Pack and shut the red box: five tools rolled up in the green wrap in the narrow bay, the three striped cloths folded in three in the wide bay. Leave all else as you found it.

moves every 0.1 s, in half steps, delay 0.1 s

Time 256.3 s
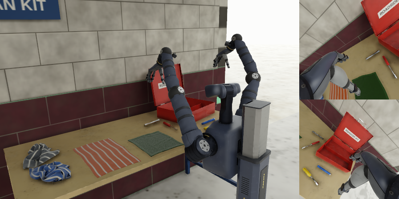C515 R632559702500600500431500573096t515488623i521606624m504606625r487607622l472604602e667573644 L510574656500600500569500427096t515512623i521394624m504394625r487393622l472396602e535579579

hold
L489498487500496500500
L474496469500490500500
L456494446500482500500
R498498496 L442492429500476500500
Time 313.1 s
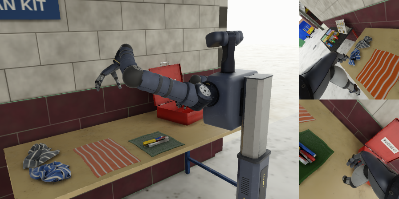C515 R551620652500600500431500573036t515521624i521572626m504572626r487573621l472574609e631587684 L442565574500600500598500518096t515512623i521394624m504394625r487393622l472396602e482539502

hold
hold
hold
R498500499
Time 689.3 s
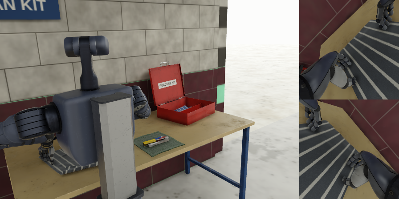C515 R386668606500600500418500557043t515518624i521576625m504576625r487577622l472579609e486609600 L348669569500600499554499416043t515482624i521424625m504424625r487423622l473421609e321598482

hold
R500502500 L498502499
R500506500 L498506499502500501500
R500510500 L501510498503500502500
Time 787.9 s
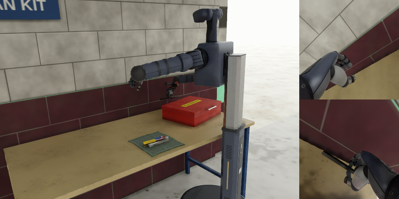C515 R541643803500600501455499589003t518534606i518558608m506545563r490543556l478542551e631584764 L471592698477592531555539426030t515476624i521430625m504430626r487431622l473428609e483548585

R514462492500498500500
R522470487500496500500
R530478481497494501500
R537484478497494501500
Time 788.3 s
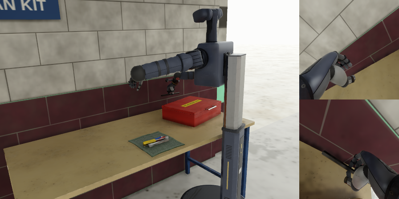C515 R544635802500600501454499589003t518534606i518558608m506545563r490543556l478542551e635581766 L471592698477592531556539426030t515476624i521430625m504430626r487431622l473428609e483548585

R542490476500494500500
R543494474500492500500
R544496473500492500500
R544494473500494500500
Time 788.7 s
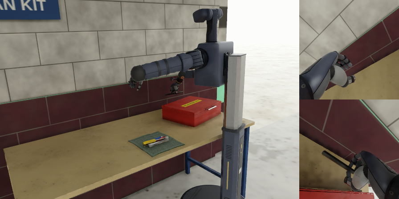C515 R552633796500600500450500586003t518534606i518558608m506545563r490543556l478542551e646577766 L471592698477592531555539426030t515476624i521430625m504430626r487431622l473428609e483548585

R544494473498494499500
R546496474498492499500
R546496474500492500500e545458503
R544494473500492500500
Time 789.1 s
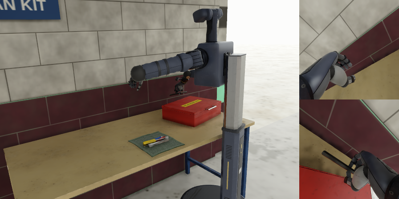C515 R562632791500600500445500584003t518534606i518558608m506545563r490543556l478542551e656571766 L471592698477592531555539426030t515476624i521430625m504430626r487431622l473428609e483548585

R540496475498494499500
R535496481498496499500
R525496485500496500500
R518498490500496500500
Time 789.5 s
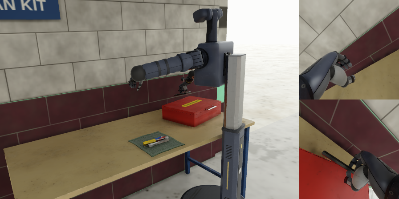C515 R571631785500600500441500581003t518534606i518558608m506545563r490543556l478542551e664562766 L471592698477592531555539426030t515476624i521430625m504430626r487431622l473428609e483548585

R509498493
hold
hold
hold
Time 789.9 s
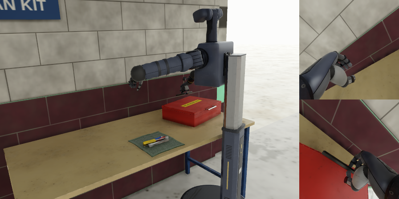C515 R573631784500600500440500580003t518534606i518558608m506545563r490543556l478542551e666560766 L471592698477592531555539426030t515476624i521430625m504430626r487431622l473428609e483548585

B497500500
B489500500
B478500500
B466500499
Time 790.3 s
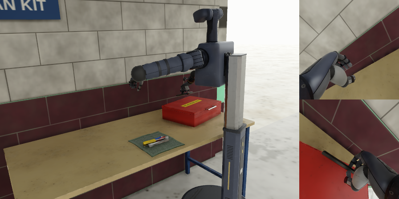C515 R575632783501600500440501580003t518534606i518558608m506545563r490543556l478542551e668560765 L472593697477592531556538426030t515476624i521430625m504430626r487431622l473428609e485548584

B456500499
B447500499
B441500499
B437500499
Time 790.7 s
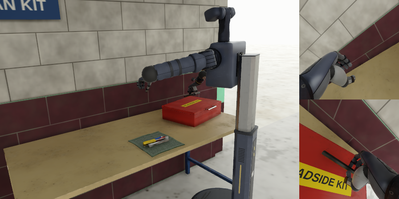C515 R592631770500600500440500580003t518534606i518558608m506545563r490543556l478542551e683560754 L490592684477592531555539426030t515476624i521430625m504430626r487431622l473428609e500548573

B436500499
B436500499
B438500499
B443500499
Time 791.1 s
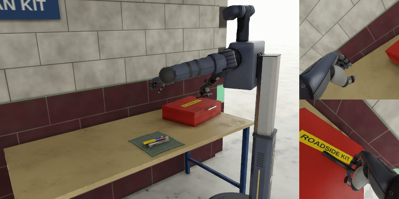C515 R615631754500600500440500580003t518534606i518558608m506545563r490543556l478542551e705560738 L513592668477592531555539426030t515476624i521430625m504430626r487431622l473428609e522548557

B450500499
B459500499
B469500499
B481500500
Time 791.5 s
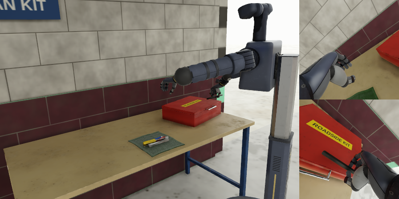C515 R633631741500600500440500580003t518534606i518558608m506545563r490543556l478542551e724560724 L530592656477592531555539426030t515476624i521430625m504430626r487431622l473428609e540548544

B492500500
hold
hold
hold
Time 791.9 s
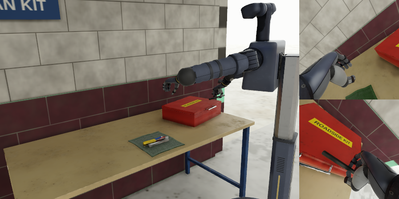C515 R635631740500600500441500580003t518534606i518558608m506545563r490543556l478542551e728560721 L532592655477592531555539426030t515476624i521430625m504430626r487431622l473428609e544548541

hold
hold
B500500502
B500500507
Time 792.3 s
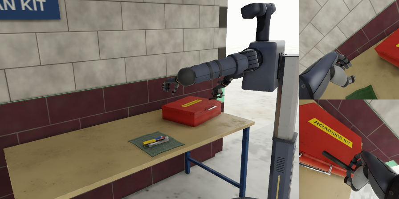C515 R635631740500600500440500580003t518534606i518558608m506545563r490543556l478542551e728560721 L532592654477592531555539426030t515476624i521430625m504430626r487431622l473428609e544548541

B500500516
B500500525
L499500495 B500500533
R498496496 B500500540
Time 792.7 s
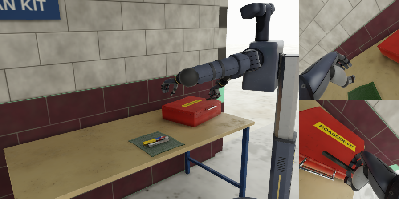C515 R627631738500600500436500577003t518534606i518558608m506545563r490543556l478542551e722560724 L529592647475592530559539429030t515476624i521430625m504430626r487431622l473428609e546548536

B500500547
B500500554
B500500560
B500500565
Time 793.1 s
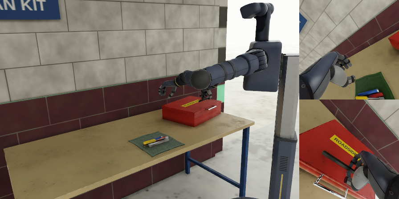C515 R606631730500600500425500567003t518534606i518558608m506545563r490543556l478542551e704560730 L523592625471592526569539439030t515476624i521430625m504430626r487431622l473428609e556548519

R499498497 L500498496 B500500570
B500500574
B500500577
B500500580
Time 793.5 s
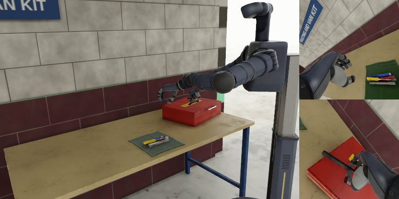C515 R579631713500600500413500549003t518534606i518558608m506545563r490543556l478542551e675560734 L521592592466592519580539455030t515476624i521430625m504430626r487431622l473428609e575548497

B500500582
B500500583
B500500582
B500500581
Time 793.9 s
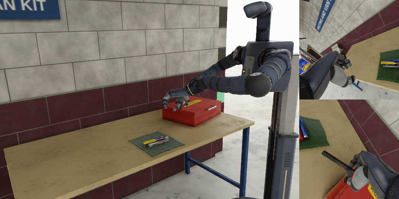C515 R553631687500600500403500526003t518534606i518558608m506545563r490543556l478542551e642560731 L526592556463592510589539476030t515476624i521430625m504430626r487431622l473428609e603548476

B500500580
B500500578
B500500574
B500500569
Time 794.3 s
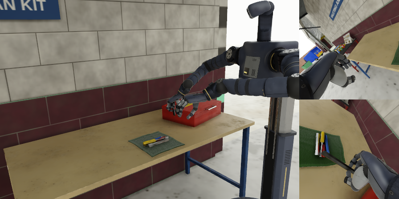C515 R535631656500600500400500502003t518534606i518558608m506545563r490543556l478542551e610560720 L540592522461592501592539498030t515476624i521430625m504430626r487431622l473428609e634548464

L502500501 B500500564
B500500559
B500500553
B500500546
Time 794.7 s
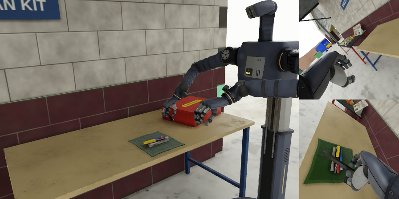C515 R527631629500600500401500483003t518534606i518558608m506545563r490543556l478542551e587560706 L557592499462592494591539516030t515476624i521430625m504430626r487431622l473428609e661548459

R501498503 L499500502 B500500539
B500500531
B500500523
L499498502 B500500515
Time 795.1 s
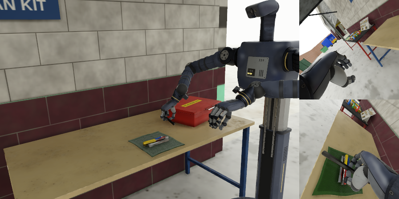C515 R524631613500600500404500472003t518534606i518558608m506545563r490543556l478542551e574560695 L568593487463592490589539526030t515476624i521430625m504430626r487431622l473428609e678548459

R501498503 L498498503
hold
hold
hold
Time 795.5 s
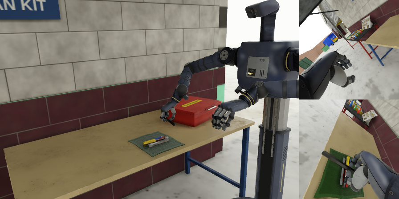C515 R524631611500600500404500470003t518534606i518558608m506545563r490543556l478542551e572560692 L570592486463592489588539527030t515476624i521430625m504430626r487431622l473428609e681548459

hold
hold
B501500500
B506500500
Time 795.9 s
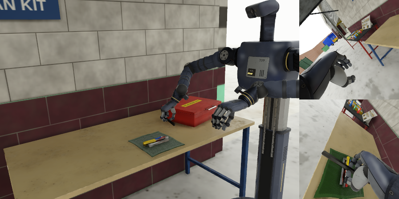C515 R524631611500600500404500470003t518534606i518558608m506545563r490543556l478542551e572560693 L570592486463592489588539527030t515476624i521430625m504430626r487431622l473428609e681548459

B515500500
B524500500
B533500500
B541500499
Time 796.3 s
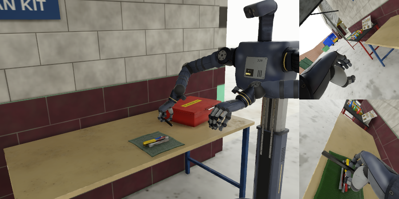C515 R518631607500600500404500471003t518534606i518558608m506545563r490543556l478542551e567560689 L564592482463592489588539527030t515476624i521430625m504430626r487431622l473428609e676548456

B548500499
B553500499
B558500499
B563500499
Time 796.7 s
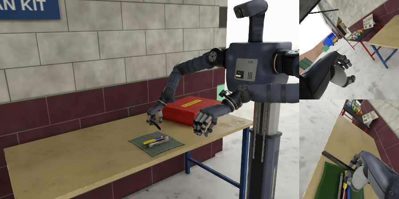C515 R500631595500600500404500471003t518534606i518558608m506545563r490543556l478542551e551560678 L546592470463592489588539527030t515476624i521430625m504430626r487431622l473428609e659548445

B567500499
B569500499
B570500499
B570500499
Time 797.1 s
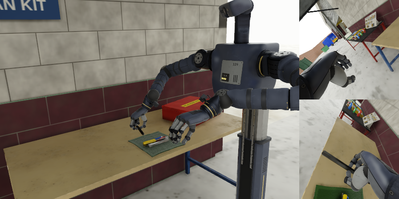C515 R475631579500600500404500471003t518534606i518558608m506545563r490543556l478542551e527560662 L521592453463592489588539527030t515476624i521430625m504430626r487431622l473428609e635548429

B568500499
B565500499
B562500499
B558500499
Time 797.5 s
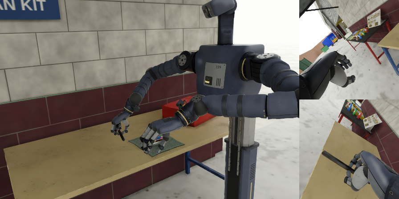C515 R451631563500600500404500471003t518534606i518558608m506545563r490543556l478542551e502560646 L496593437463592489588539527030t515476624i521430625m504430626r487431622l473428609e610548412

B552500499
B546500499
B539500499
B531500499
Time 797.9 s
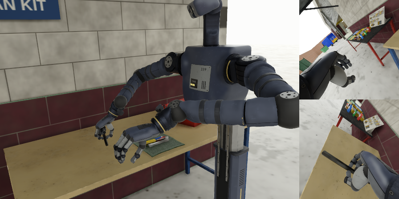C515 R432631551500600500404501472003t518534606i518558608m506545563r490543556l478542551e483560633 L477593425463592489588538526030t515476624i521430625m504430626r487431622l473428609e590548399

B522500499
B513500500
hold
hold
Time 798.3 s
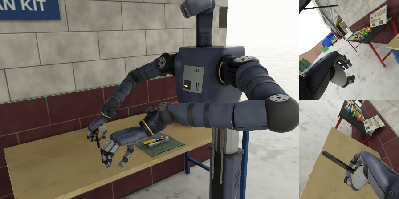C515 R425631546501600500404501472003t518534606i518558608m506545563r490543556l478542551e475560628 L470593421463592489589538526030t515476624i521430625m504430626r487431622l473428609e581548393

hold
hold
hold
hold
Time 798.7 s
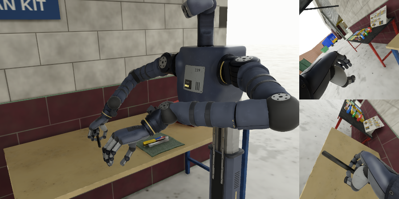C515 R426631547500600500404500472003t518534606i518558608m506545563r490543556l478542551e475560628 L471592421463592489588539526030t515476624i521430625m504430626r487431622l473428609e581548393

B500500498
B500500493
B500500485
B500500478
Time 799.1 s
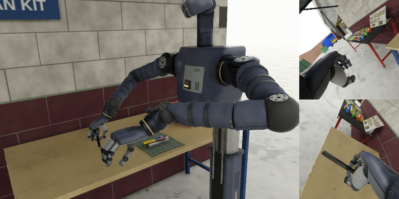C515 R426631549500600500404500473003t518534606i518558608m506545563r490543556l478542551e476560628 L469592422463592490589539525030t515476624i521430625m504430626r487431622l473428609e580548393

R499500502 B500500471
L498500503 B500500464
R501498503 B500500458
B500500452
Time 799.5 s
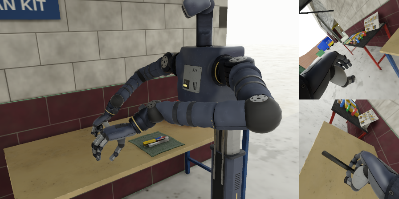C515 R428631562500600500402500482003t518534606i518558608m506545563r490543556l478542551e484560636 L459593433462592493591539517030t515476624i521430625m504430626r487431622l473428609e568548393

B500500447
R502498501 B500500441
L499500502 B500500436
B500500432
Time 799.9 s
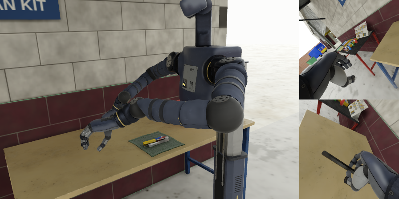C515 R436631586500600500400500499003t518534606i518558608m506545563r490543556l478542551e502559649 L444592453461592500592539501030t515476624i521430625m504430626r487431622l473428609e546549395

B500500428
R502498501 B500500425
B500500421
R502498501 B500500419
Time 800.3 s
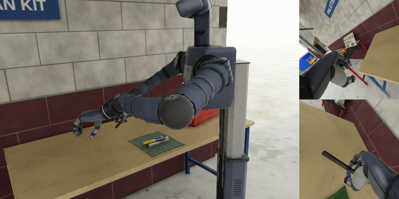C515 R452631615500600500402500521003t518534606i518558608m506545563r490543556l478542551e529559661 L430593483462592508590539481030t515476624i521430625m504430626r487431622l473428609e517549404

L500498500 B500500417
B500500417
B500500416
B500500416
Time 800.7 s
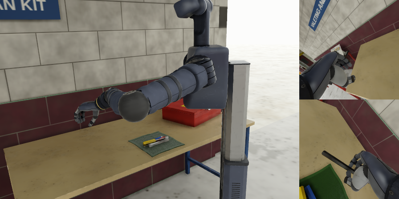C515 R476631643500600500411500545003t518534606i518558608m506545563r490543556l478542551e563559668 L423592520466592517583539459030t515476624i521430625m504430626r487431622l473428609e488549422

B500500416
B500500418
B500500420
B500500423
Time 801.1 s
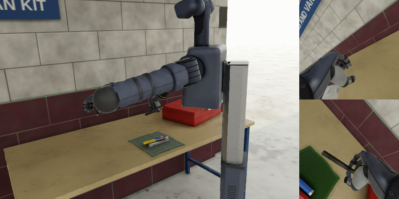C515 R508631663500600500425500566003t518534606i518558608m506545563r490543556l478542551e598559666 L425592558471592525570539439030t515476624i521430625m504430626r487431622l473428609e463549447

B500500426
B500500430
B500500434
B500500439
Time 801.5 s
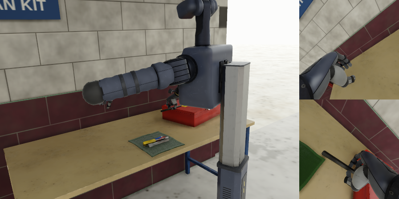C515 R538631674500600500441500581003t518534606i518558608m506545563r490543556l478542551e628559656 L435592590477592531555539426030t515476624i521430625m504430626r487431622l473428609e447549474

B500500444
R498498499 L499500497 B500500449
B500500455
L499500497 B500500462
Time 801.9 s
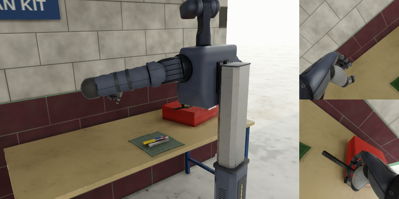C515 R563631678500600500455500589003t518534606i518558608m506545563r490543556l478542551e649559645 L446592612483592535541539418030t515476624i521430625m504430626r487431622l473428609e439549496

B500500469
R497498498 B500500475
L498500496 B500500482
Rt502507497 B500500490
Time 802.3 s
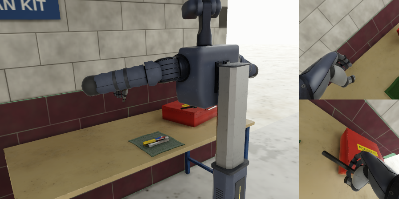C515 R576631678500600500463500593003t518534606i518558608m506545563r490543556l478542551e660560637 L454592623486592536534539414030t515476624i521430625m504430626r487431622l473428609e436549510

hold
hold
R498498496 L499500497 B500500500
R488498488 L499506490498500499500
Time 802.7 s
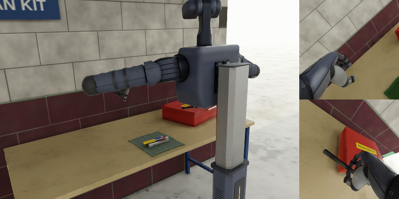C515 R577631678500600500464500593003t519534606i518558608m506545563r490543556l478542551e661560635 L455592624486592536533539414030t515476624i521430625m504430626r487431622l473428609e436549512

R477500480500498500500 L500514481
R466500471500496500500 L499520471497500498500
R457500463500496500500 L495524465494500499500
R454500461500496500500 L495526462494498499500
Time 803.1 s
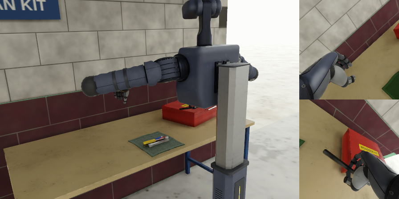C515 R572632673500600500463500593003t519534606i518558608m506545563r490543556l478542551e659564635 L455596619487593534533536413030t515476624i521430625m504430626r487431622l473428609e436549509

R454500461500496500500 L496526463495498497500
R455500462500496500500 L496526463495500497500
R455502462500496500500 L498528464494500499500
R455502462500496500500 L495526465494498499500
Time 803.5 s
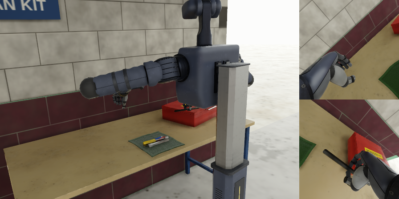C515 R561632665500600500460500592003t519534606i518558608m506545563r490543556l478542551e653573635 L454602611488595530534532412030t515476624i521430625m504430626r487431622l473428609e436550502

R455500462500496500500 L495526465495498497500
R455500462500496500500 L496526463495500497500
R454500461500496500500 L496526463494500499500
R454500461500496500500e458532501 L496526463492500498500
